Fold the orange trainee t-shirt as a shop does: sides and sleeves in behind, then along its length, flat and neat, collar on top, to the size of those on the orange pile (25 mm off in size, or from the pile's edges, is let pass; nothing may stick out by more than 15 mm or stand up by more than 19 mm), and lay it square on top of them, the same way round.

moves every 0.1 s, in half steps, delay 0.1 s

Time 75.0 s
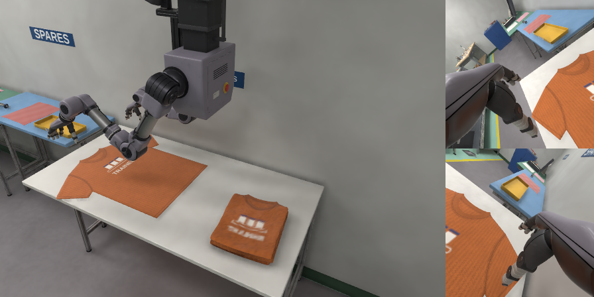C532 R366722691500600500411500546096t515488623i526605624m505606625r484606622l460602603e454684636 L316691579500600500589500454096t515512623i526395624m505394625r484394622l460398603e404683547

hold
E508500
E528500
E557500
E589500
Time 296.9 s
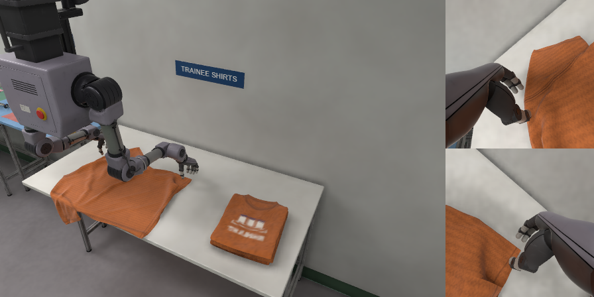C532 R453759602497600494545506589039t515522623i523574625m505576625r487577622l466577609e398691519 L326759657500600500454500411043t515482624i523424625m505423625r486422622l465422610e291691561

R505518498t500496501i500502501m500500501 L500518489t500501500i500498500
R502518499 L499518492502500499500t500501500i500499500m500499500l500501500
R500516500i500502500 L500516496504500498500
R500512500502500499500t500498500 L500512496
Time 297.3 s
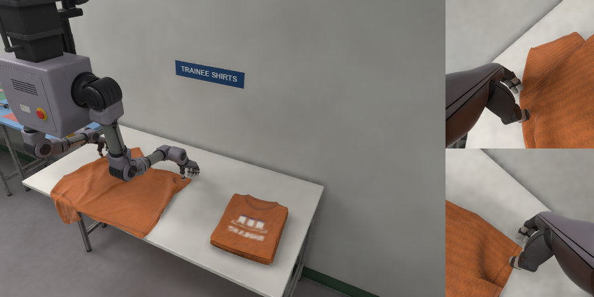C532 R453763602498600495545506589043t515518624i523576626m505576626r487577622l466577609e399690520 L326763655501600502454503411046t515483624i523423625m505423625r486422622l465422609e291691559

L501508497
hold
R500500500
hold
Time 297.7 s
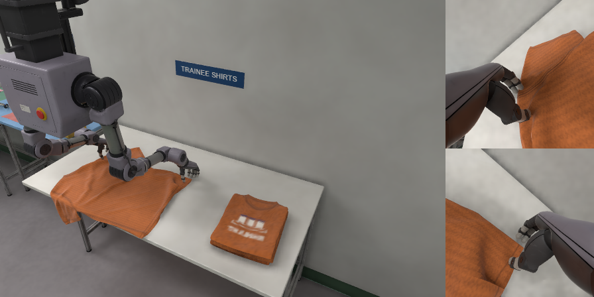C532 R453764601498600496545505589044t515517624i523576625m505576626r487577622l466577609e399690519 L326764655501600503454503411046t515484624i523423625m505422625r486422622l465422610e292691559

hold
hold
R500504500 L498504501
R500512500 L498512501
R500516500 L500516500
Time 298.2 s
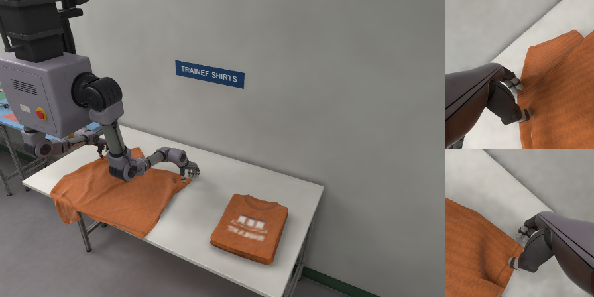C532 R453765601498600496545505589044t515517624i523576625m505576626r487577622l466577609e399690520 L326765655501600503454503411046t515484624i523423625m505422625r486422622l465422610e292691559

R500518500 L502516499
R500516500 L500516500
R500514500 L500514500
R498514496
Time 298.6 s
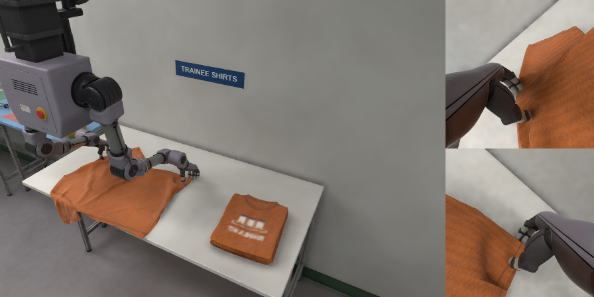C532 R454767602498600497545504589042t515517624i523573625m505574625r487577622l466577609e400690521 L326767655501600503454503411049t515486624i523423625m505422625r486422622l465422610e292691561

R498510495i500503501m500503501 L498510495i500501500r500501500
R497508493i500505501 L498506495t500493500i500503500m500501500r500504500l501504500
R498506495m500504501 Lt501489499i500505499m500502499r500505500l501505500
R498506495i500505501 L498504496t501487499i500506500m500503500r500505500l501505500
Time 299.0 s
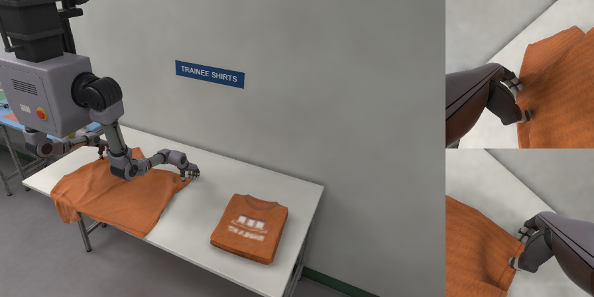C532 R454767602498600497545504589043t515517624i523574625m505575625r487577622l466577609e400690520 L326767655501600502454502411044t515483624i523425625m505423625r487426622l466425610e292691560

Ri500505501 Lt501491499m500503500r500504500l501504500
R498506496m500503501 Lt500497500i500502500m500503500r500504500l501504500
Ri500505501m500503501 L499504498m500503500r500504500l501504500
Ri501506501 Lt500501501i500501500r500504500l501503500
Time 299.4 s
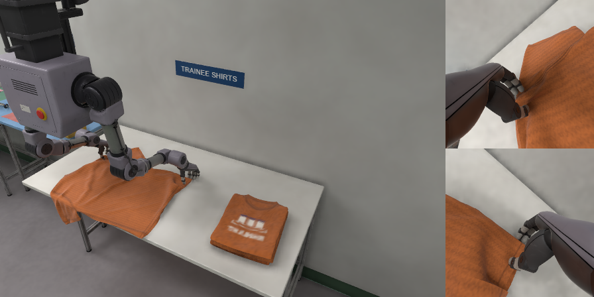C532 R454767602498600497545504589044t515517624i523575625m505576625r487577622l466577609e400690520 L326767655501600503454503411033t515475623i523429625m505427625r487431622l467430610e292691560

hold
R499506498 Lt500502500l500502500
Lt500501500m500501500r500502500
Ll500502500
Rt500502500i500499500m500500499r500497500l501497500 Lt500502501r500501500l500501500
Rt500506499i500497499m500498499r501493500l501494500 L499506498t500503501i500498500m500499500r500496500l499496500
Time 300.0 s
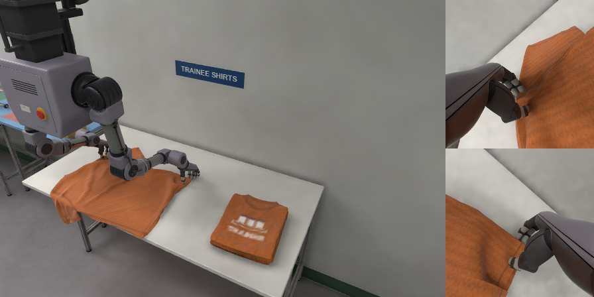C532 R454767602498600497545504589044t515517624i523575626m505577625r487576622l466576609e400690520 L326767655501600503454503411032t515476624i523429625m505429625r488435622l468434610e292691560

R498504496t501511498i500494499m500497499l501494500 Lt500505501i500497500m500497501r499492500l498492500
Rt501512498i499494499m500496500 Li500496500r499491500l498492500
R498506496t500508499r500498500l500498500 Lt500505500m500498500
Rt500502500m500498500r500497500l501497500 Lt500506501
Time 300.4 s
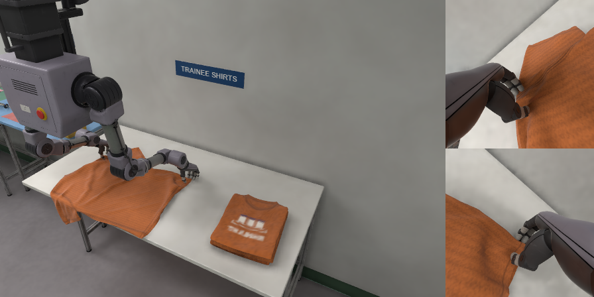C532 R454767602498600496545504589027t516529623i523570624m505573624r487570622l467571609e400690520 L326767655501600503454503411036t515477624i523426625m505426626r487426622l466425610e293691560

R498506496t500498501m500498501r500497500l501497500
Rt500497501i500499501r500497500l501497500 Lt500506501
Rt500496501i500500501r500498500
R498508495r500498500l500498500 Lt500506500
Rr500499500l500499500 Lt499500500r500503500l501502500
Rt499497500i500503500m500501500r500503500l499502500 Lt500492499i500504500m500502500r501506500l501505500
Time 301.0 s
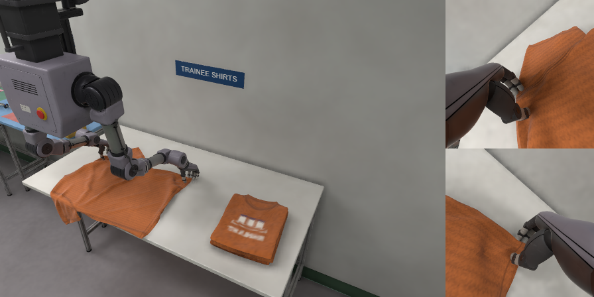C532 R454767602498600497545504589029t516526624i522568625m505571625r488565622l468566609e400690521 L326767656501600503454503411040t515481624i523426625m505426625r487425622l466425610e293691560

Rt499496500i500504500r499506500l499506500 Lt501484497i499508499m500504499
Rt499496501i500505501r499507500l499507500 Lt502477495i499511498m500506499
R498506495t500499501i500502501m500499501r500502500l499503500 Lt503476493i499512497m500507498r500503500l501503500
Rt500503500i500501501m500500501r500497500l501497500 Lt501486496r500504500l501504500
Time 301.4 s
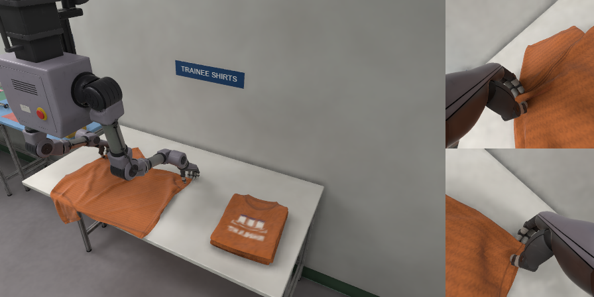C532 R454767602498600496545504589033t515523624i522569625m505572625r487572622l467573609e400690520 L326768655501600503454503411011t516460620i522436624m505432624r487431622l467430610e292691560

Rt501510499i500497500m500498500r501494500l501494500 L497504497t500499500i500503500m500503500r500505500l501505500
Rt501512497i500496499m500497499 L497504499t499506503i500499501r500505500l501505500
Rt501507499i500497500r500497500l501497500 L499506498t499508503i500498501m500500501
Rt500501500m500498500r500497500l501497500 Lt499508503i500497501m500500501r500503500l501503500
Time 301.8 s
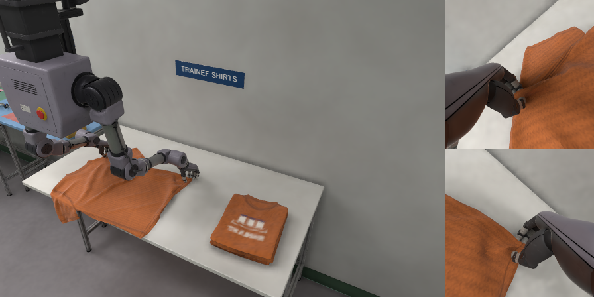C532 R454767602498600496545504589020t516533622i522567624m505569624r488566622l468567609e400690520 L326768655501600503454503411008t516460621i522439623m505435623r488437622l468436610e292691560

Rt499497501i500500501r500498500 Lt499507503
Rr500498500 Lt499507503i500496502
Rt500497500 Lm500499501
R498508495t500497501i500501500r500502500l500502500 Lt499509502i500496501m500498501r500497500l499497500
Rt500496501i500502500r500504500l499504500 Lt500511502i500495501m500497501r499494500l499494500
